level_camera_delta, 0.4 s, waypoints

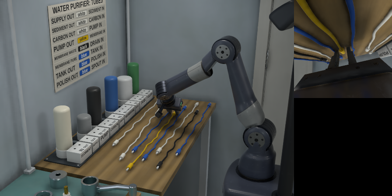R 127 709 1773, 25 71 66, -93 0 36, 26. Base. Camera 1526, 0 34 94, 100 0 0

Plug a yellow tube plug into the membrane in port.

R500501499500500500474 B500500500
